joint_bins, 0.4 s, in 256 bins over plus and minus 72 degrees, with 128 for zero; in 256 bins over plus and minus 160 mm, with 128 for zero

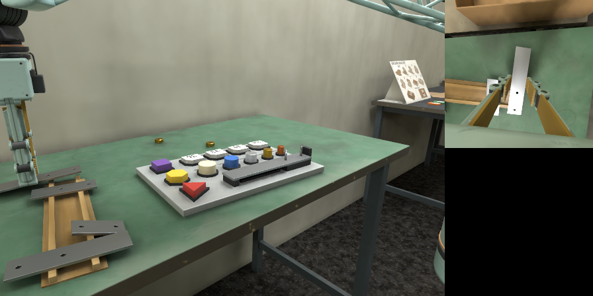R joints 41 67 42 0 70 -30, 846 -702 896, 0 -1 -100, -18 -98 1, 43. Torso joints 107. Base. Camera 891 67 1153, -58 -76 -31, -79 61 0

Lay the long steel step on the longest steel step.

129 112 154 129 117 125 44 128 128 128 128
